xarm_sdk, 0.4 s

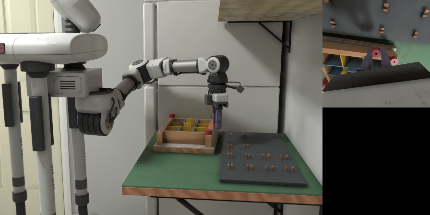R 661 146 976, 1 0 -100, 31 -95 0, 24. Base. Camera 654 -1289 1303, -14 97 -18, 99 14 -1
arm.set_servo_cartesian([661.1, 146.3, 975.6, -179.9, -0.4, 18.3])
arm.set_gripper_position(184)
base.move(0.0, 0.0, 0.0)

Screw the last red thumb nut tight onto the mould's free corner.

arm.set_servo_cartesian([576.8, 127.1, 985.2, -180.2, 0.0, 64.1])
arm.set_gripper_position(0)
